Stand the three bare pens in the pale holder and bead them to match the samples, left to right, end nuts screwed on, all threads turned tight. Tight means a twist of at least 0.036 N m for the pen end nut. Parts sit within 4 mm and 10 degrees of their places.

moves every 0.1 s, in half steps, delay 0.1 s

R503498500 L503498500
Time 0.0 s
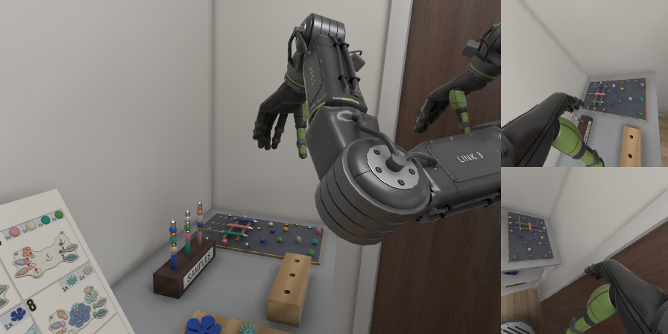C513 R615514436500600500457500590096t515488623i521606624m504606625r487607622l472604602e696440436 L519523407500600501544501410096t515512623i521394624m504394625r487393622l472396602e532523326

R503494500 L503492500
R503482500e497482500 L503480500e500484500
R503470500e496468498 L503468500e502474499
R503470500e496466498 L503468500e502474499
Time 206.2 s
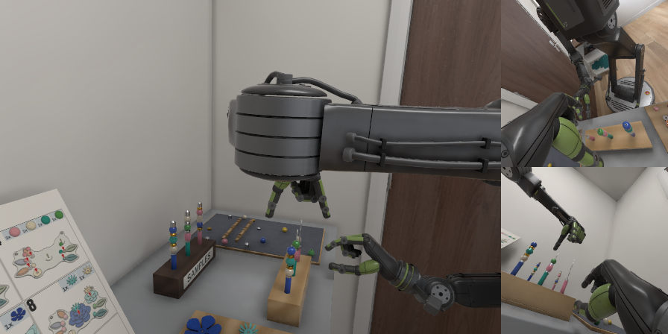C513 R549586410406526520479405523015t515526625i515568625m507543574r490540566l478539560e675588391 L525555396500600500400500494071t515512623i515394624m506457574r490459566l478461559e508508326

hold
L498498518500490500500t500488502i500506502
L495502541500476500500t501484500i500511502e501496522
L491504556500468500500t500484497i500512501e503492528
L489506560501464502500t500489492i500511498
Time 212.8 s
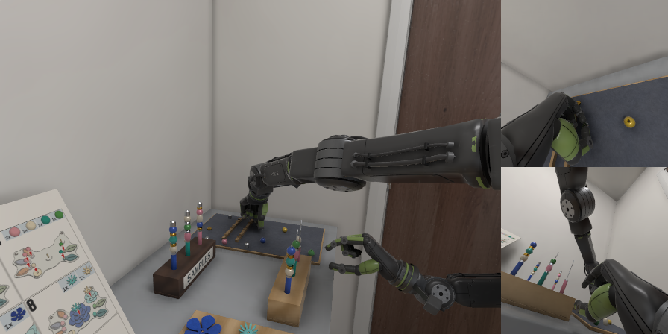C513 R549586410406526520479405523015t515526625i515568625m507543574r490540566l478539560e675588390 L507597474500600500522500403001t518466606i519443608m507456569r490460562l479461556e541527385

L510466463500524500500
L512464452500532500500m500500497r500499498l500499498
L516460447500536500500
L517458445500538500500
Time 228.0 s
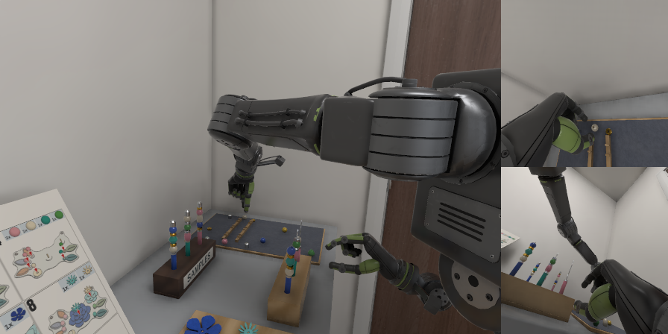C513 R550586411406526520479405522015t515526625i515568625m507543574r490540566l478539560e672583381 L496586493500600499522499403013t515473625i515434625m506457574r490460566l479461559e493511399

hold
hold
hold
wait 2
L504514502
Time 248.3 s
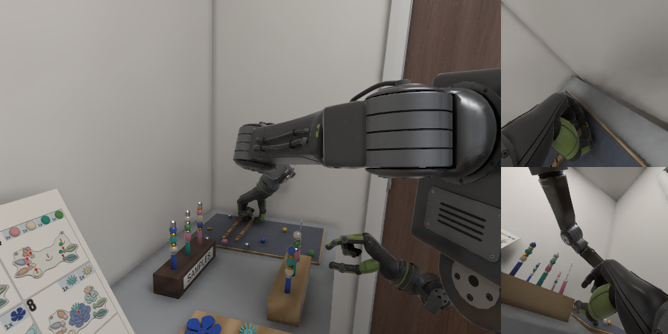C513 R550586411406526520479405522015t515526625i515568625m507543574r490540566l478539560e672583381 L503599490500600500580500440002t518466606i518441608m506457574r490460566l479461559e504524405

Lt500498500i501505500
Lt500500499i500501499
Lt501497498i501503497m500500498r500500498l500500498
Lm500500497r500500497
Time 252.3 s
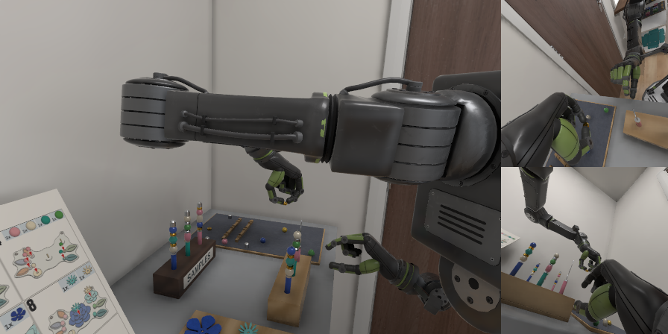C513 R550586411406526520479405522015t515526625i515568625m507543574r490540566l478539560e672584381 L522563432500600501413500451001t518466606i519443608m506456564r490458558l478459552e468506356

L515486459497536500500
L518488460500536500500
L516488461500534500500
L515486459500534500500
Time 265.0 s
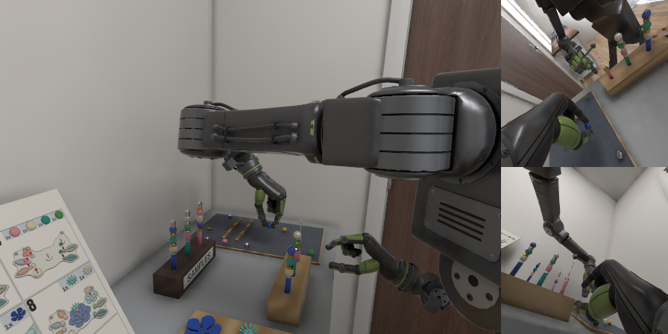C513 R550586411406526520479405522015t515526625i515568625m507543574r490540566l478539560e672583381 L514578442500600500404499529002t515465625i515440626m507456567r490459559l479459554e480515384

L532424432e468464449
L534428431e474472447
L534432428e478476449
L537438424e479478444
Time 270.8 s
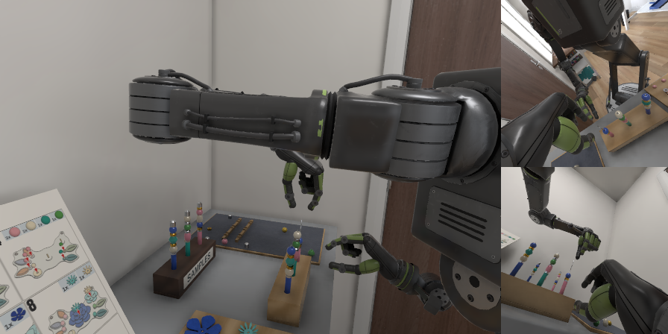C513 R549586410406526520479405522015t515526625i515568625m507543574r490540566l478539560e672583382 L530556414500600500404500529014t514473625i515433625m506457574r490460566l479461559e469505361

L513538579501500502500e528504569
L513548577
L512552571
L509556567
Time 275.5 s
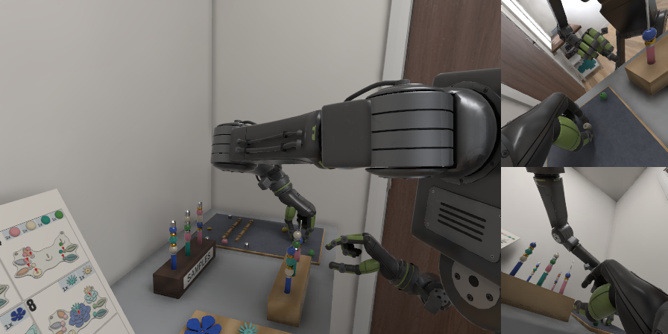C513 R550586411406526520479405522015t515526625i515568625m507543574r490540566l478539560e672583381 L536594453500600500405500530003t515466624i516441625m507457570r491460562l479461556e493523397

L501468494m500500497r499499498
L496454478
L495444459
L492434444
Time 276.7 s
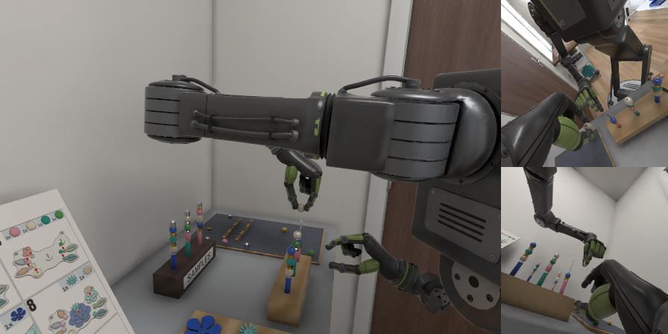C513 R550586411406526520479405522015t515526625i515568625m507543574r490540566l478539560e672583381 L531559421500600501405500530003t515466624i516441626m507455566r490459559l478459553e471506368

L495486449
L498494474
hold
hold
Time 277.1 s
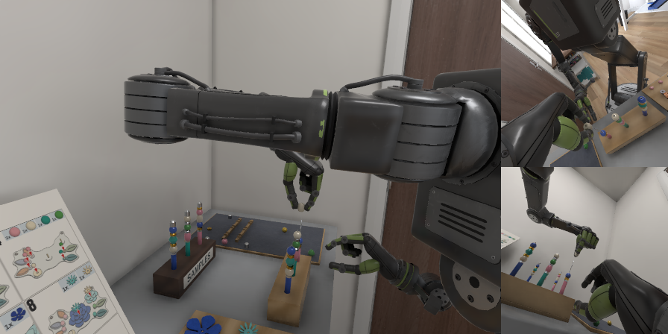C513 R550586411406526520479405522015t515526625i515568625m507543574r490540566l478539560e672583382 L529555410500600500405500530003t515466624i516441626m507455566r490459559l478459553e468504358

hold
hold
L502498496
hold
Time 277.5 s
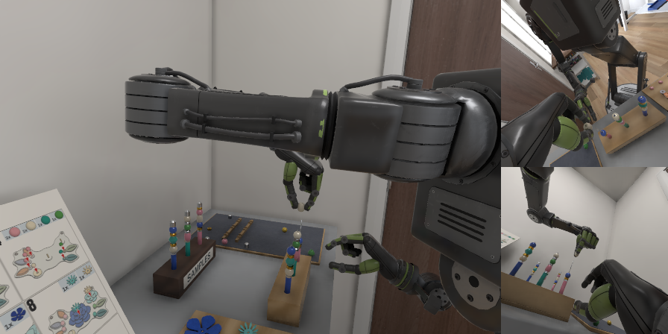C513 R550586411406526520479405522015t515526625i515568625m507543574r490540566l478539560e672583382 L529555410500600500405500530003t515466624i516441626m507455566r490459559l478459553e468504358

hold
hold
L506510498
L506520495
L504520495
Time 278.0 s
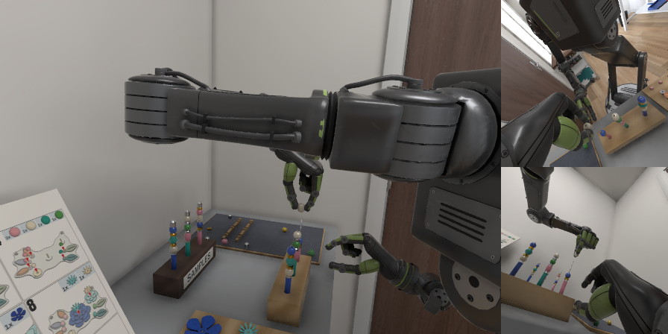C513 R550586411406526520479405522015t515526625i515568625m507543574r490540566l478539560e672583382 L529556410500600500405500530003t515466624i516441626m507455566r490459559l478459553e468505358

L503514498
L503510498
L503508498
L502504499
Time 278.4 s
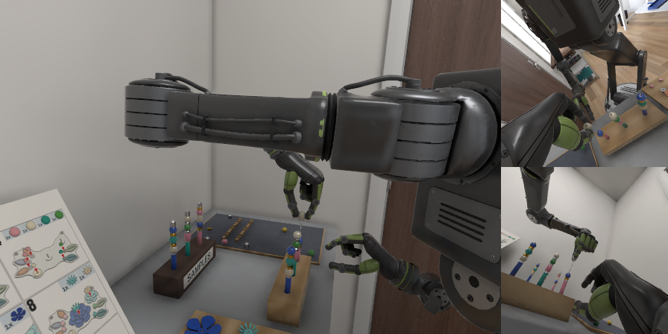C513 R550586411406526520479405522015t515526625i515568625m507543574r490540566l478539560e672583382 L529560409500600500405500530003t515466624i516441626m507455566r490459559l478459553e468506358

hold
hold
hold
L503506498
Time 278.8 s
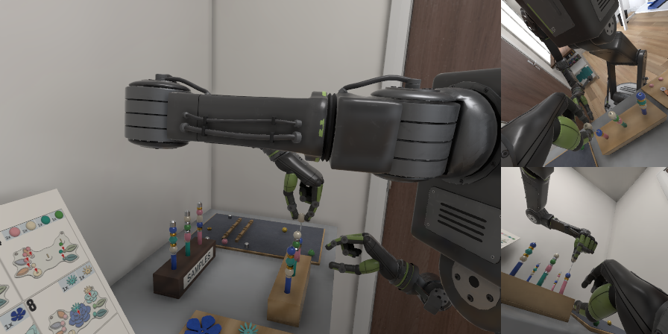C513 R550586411406526520479405522015t515526625i515568625m507543574r490540566l478539560e672583382 L529561409500600500405500530003t515466624i516441626m507455566r490459559l478459553e468506358

L503514498
L503518500
L503518500
L502512499
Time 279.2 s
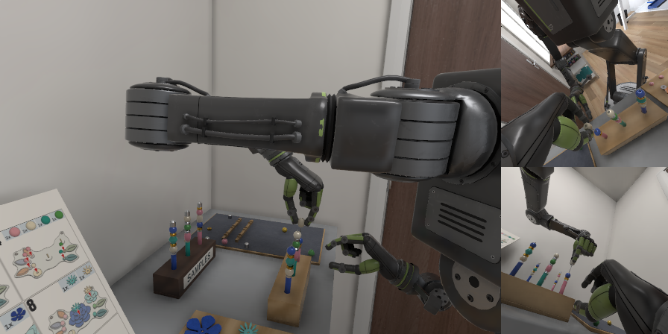C513 R550586411406526520479405522015t515526625i515568625m507543574r490540566l478539560e672583382 L529564409500600500405500530003t515466624i516441626m507455566r490459559l478459553e468507359

L502504499
hold
L503498498
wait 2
Lt501496499i500504499
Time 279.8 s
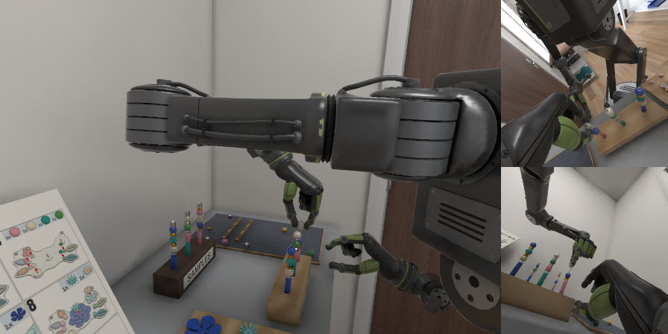C513 R550586411406526520479405522015t515526625i515568625m507543574r490540566l478539560e672583382 L529566409500600500405500530003t515466624i516441626m507455566r490459559l478459553e468508359

Lt500499500i500501500
Lt500501500i500499500
Lt500503500i500497500
Lt500505500i500495500
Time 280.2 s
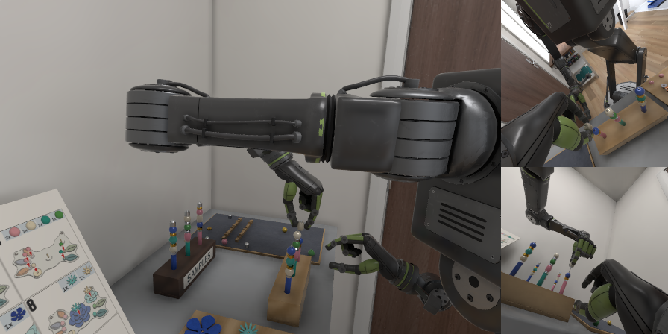C513 R550586411406526520479405522015t515526625i515568625m507543574r490540566l478539560e672583382 L529566409500600500405500530004t515467625i516440626m507455566r490459559l478459553e468508359

Lt500506500i499493500m500500502r500500502l500500502
Li499495500m500499503l500500503
Lt500502500m500501506l501502505
Lm500502504r500500502l501502503
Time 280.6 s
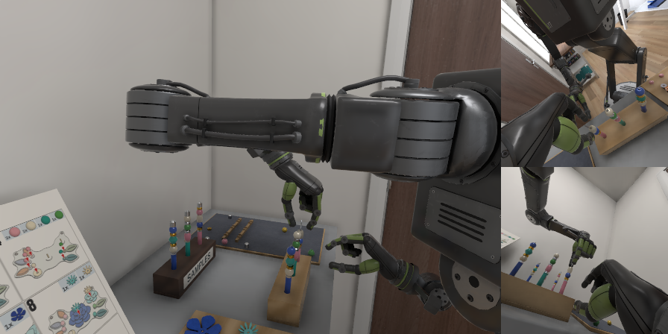C513 R550586411406526520479405522015t515526625i515568625m507543574r490540566l478539560e672583382 L529566409500600500405500530013t515473625i515433626m507455568r490459561l478459555e468508359

Lm499501504r500500502l501501503
Lr500500502
Lm500500502r500500502l500500501
L502496499r500500502
L502490499m500500501
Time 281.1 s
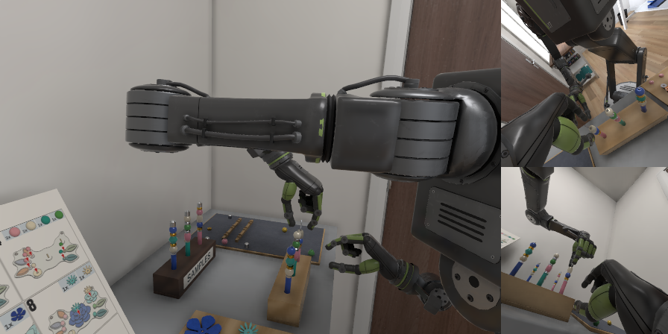C513 R550586411406526520479405522015t515526625i515568625m507543574r490540566l478539560e672583382 L529566409500600500405500530014t515473625i515432626m506457573r490459563l479460559e468508359

L502480499r500501501
L503464498r500501501
L503450498e500480497
L502456499r500500501
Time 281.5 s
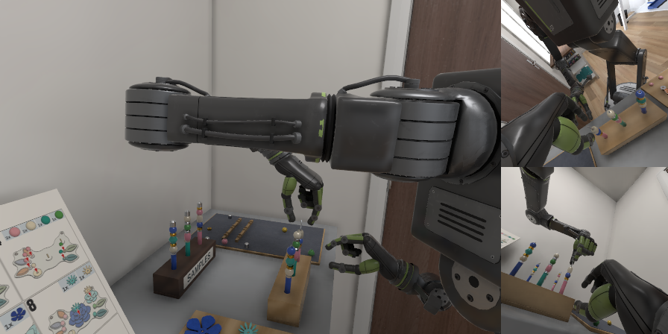C513 R550586411406526520479405522015t515526625i515568625m507543574r490540566l478539560e672583382 L529561409500600500405500530014t515473625i515432626m506457574r490460565l479461559e468507358

L502472499
hold
hold
hold
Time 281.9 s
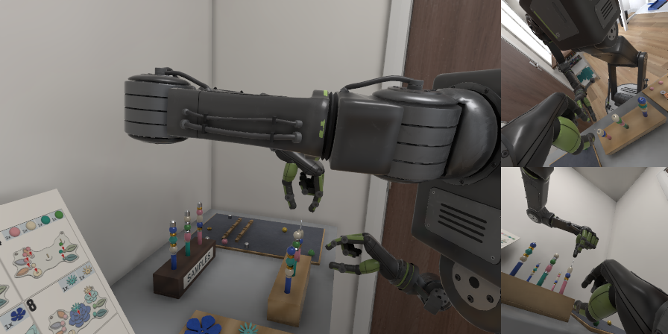C513 R550586411406526520479405522015t515526625i515568625m507543574r490540566l478539560e672583382 L529555409500600500405500530014t515473625i515432626m506457574r490460566l479461559e468504358

hold
L480490517501490502500
L455486537501480502500
L440504551500474500500
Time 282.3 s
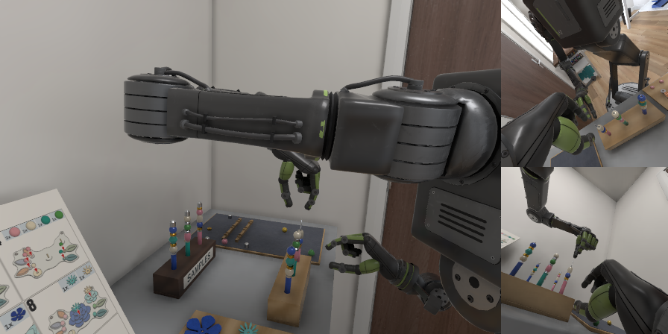C513 R550586411406526520479405522015t515526625i515568625m507543574r490540566l478539560e672583382 L526554412500600500403500525014t515473625i515432626m506457574r490460566l479461559e468504358

L434526555500472500500
L432538556500472500500
L434544555501470502500e503508510
L437548553501470502500e503508515
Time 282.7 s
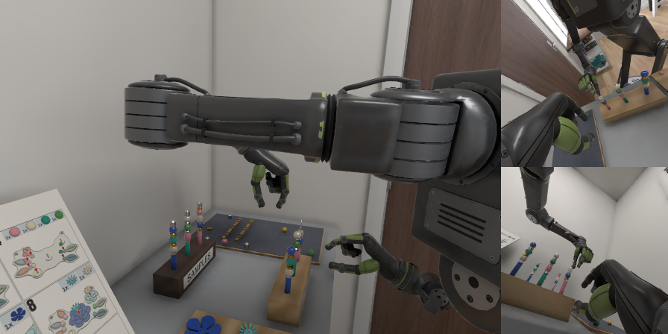C513 R549586411406526520479405522015t515526625i515568625m507543574r490540566l478539560e672583382 L511560425501600500400501504014t515473625i515432626m506457574r490460566l479461559e468507358

L439550552501470502500
L440554551501472502500
L442558549501472502500
L442560549501470502500
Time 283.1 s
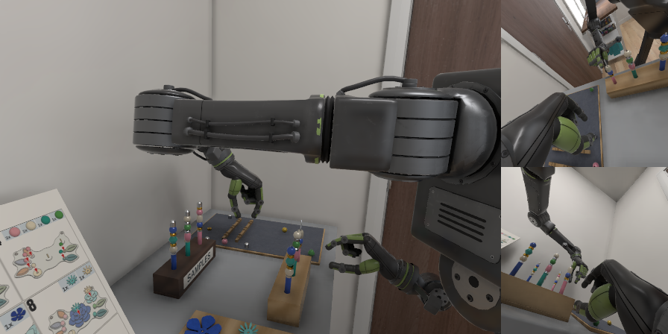C513 R550586411406526520479405522015t515526625i515568625m507543574r490540566l478539560e672583381 L496572436501600500402500482014t515473625i515432626m506457574r490460566l479461559e469510363

L445558547501472502500
L457546536501476502500
L472532526502484503500
L487516512502492503500
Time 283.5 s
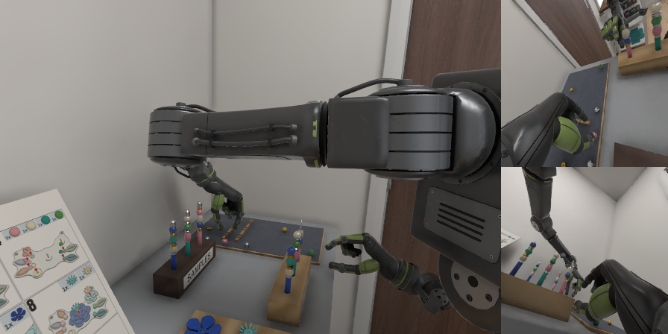C513 R549586411406526520479405522015t515526625i515568625m507543574r490540566l478539560e672583381 L485584446500600499407500463014t515473625i515432626m506457574r490460566l479461559e472516370

L498504504
hold
hold
hold
L502496499
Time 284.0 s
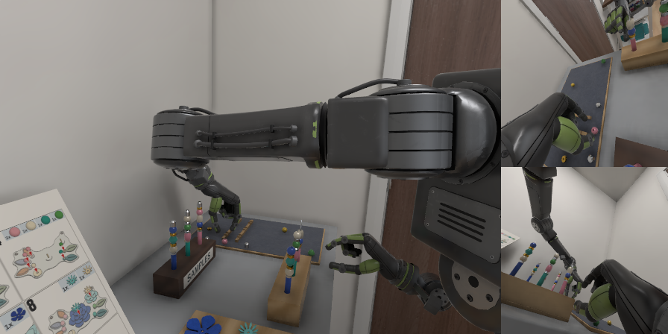C513 R550586411406526520479405522015t515526625i515568625m507543574r490540566l478539560e672583381 L484586447499600500408499461014t515473625i515432626m506457574r490460566l479461559e473517371

hold
L503494498e500492500
hold
hold
L502498499
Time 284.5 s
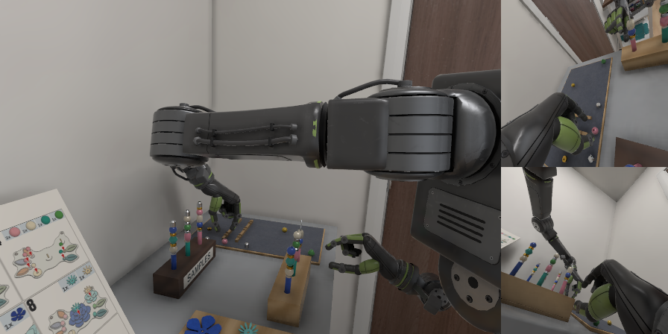C513 R550586411406526520479405522015t515526625i515568625m507543574r490540566l478539560e672584381 L484585447499600500408499461014t515473625i515432626m506457574r490460566l479461559e473516371

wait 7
L503498498
hold
hold
hold
L503518500500500497500
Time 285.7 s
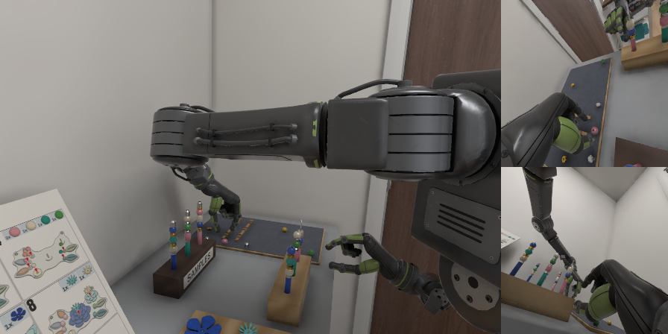C513 R550586411406526520479405522015t515526625i515568625m507543574r490540566l478539560e672583381 L484586447499600500408499461014t515473625i515432626m506457574r490460566l479461559e473516371

L502536503
L502538503
L503528500
L504518499
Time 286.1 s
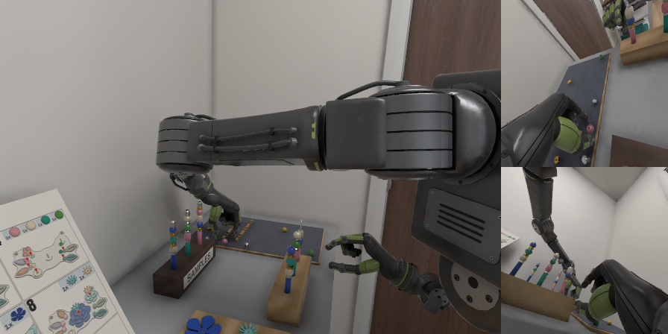C513 R550586411406526520479405522015t515526625i515568625m507543574r490540566l478539560e672583381 L484593448501600500408500461014t515473625i515432626m506457574r490460566l479461559e474520373

L503510498
hold
L500502497i500501500
hold
hold
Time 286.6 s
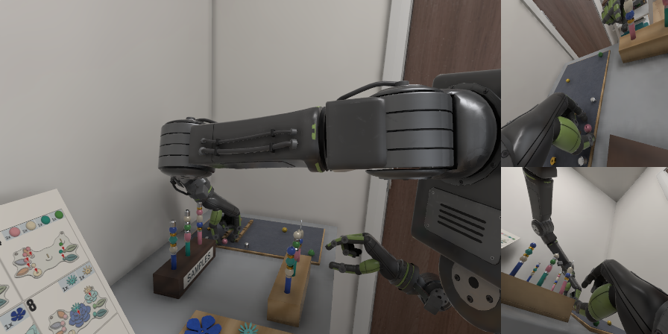C513 R550586411406526520479405522015t515526625i515568625m507543574r490540566l478539560e672583381 L484595448501600501408501461013t515473625i515433626m506457574r490460566l479461559e475521374

L500498497t500495500i500506500
L500494497
Lt500495500i501507500
Lt500495500i501507500
Lt500495500i501507500
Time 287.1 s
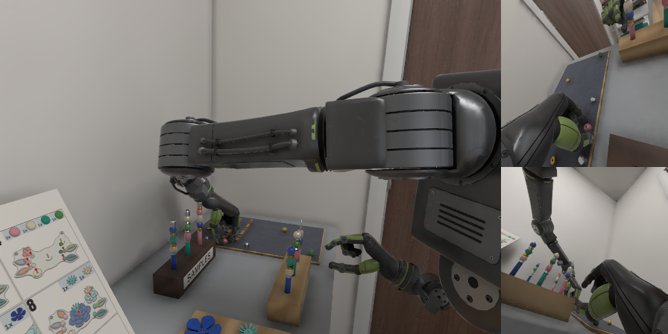C513 R549586411406526520479405522015t515526625i515568625m507543574r490540566l478539560e672584381 L484595448500600500408501461006t515469625i515438626m506457574r490460566l479461559e475521374

Lt500499499i500503499
Lt501494498i501507497m500500498r500500498l500500499
Lm500500497r500500497l500500497
Lt501491498m500500497
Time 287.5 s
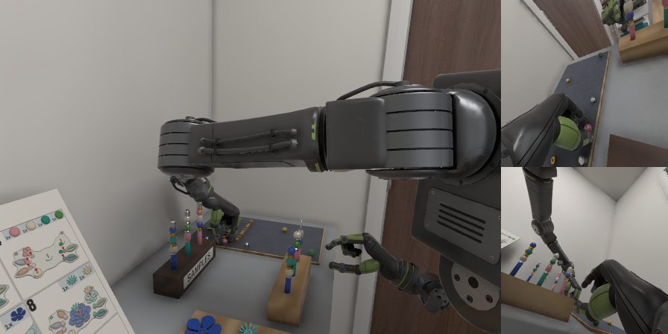C513 R550586411406526520479405522015t515526625i515568625m507543574r490540566l478539560e672583381 L484595448500600500408500461004t515468625i516442626m506457574r490460566l479461559e475521374

L503496498t501492498m500500497r500500497
L503490498t501493498i501505499m500500497r500500497l501499498
L502484499t501495499i501505499m500500497
L502476499r500499498
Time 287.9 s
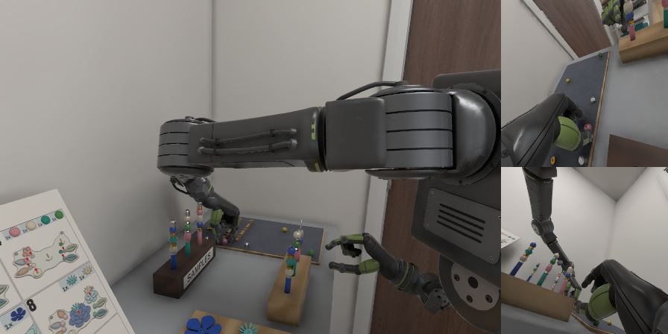C513 R550586411406526520479405522015t515526625i515568625m507543574r490540566l478539560e672583381 L484594447500600500408500461003t515467624i516442626m506456570r490460562l478460556e475521373

L505468496t501494499
L520456483500508500500e489476485
L538448467500518500500e486468473
L553442457500526500500e485468466
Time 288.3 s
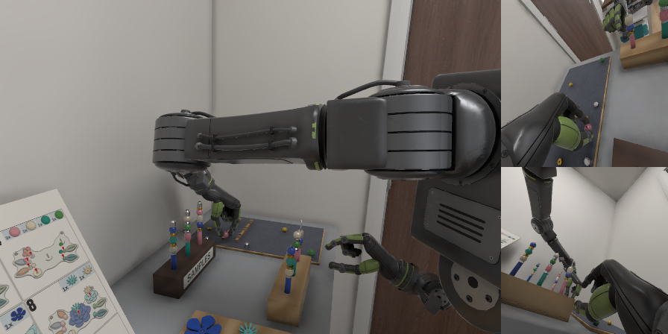C513 R550586411406526520479405522015t515526625i515568625m507543574r490540566l478539560e672583381 L484589447500600500408501462004t515468625i516442626m506456568r490459560l479460555e473517371

L561436451500528500500e485470466
L561434448498530501500
L562436445497530500500
L565436446499528498500
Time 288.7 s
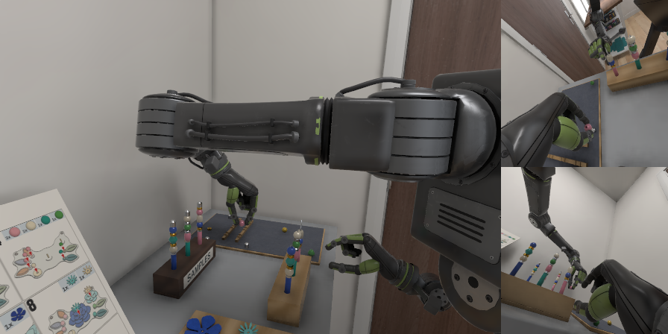C513 R550586411406526520479405522015t515526625i515568625m507543574r490540566l478539560e672584381 L497575436500600500401500483004t515467625i516442626m506456568r490459560l479460555e470511364

L568440444499528498500
L571446444500530500500t502493498i500506498m500500499
L571450444500530500500t502492498l500500499
L571454441499530498500r500499499e499482491
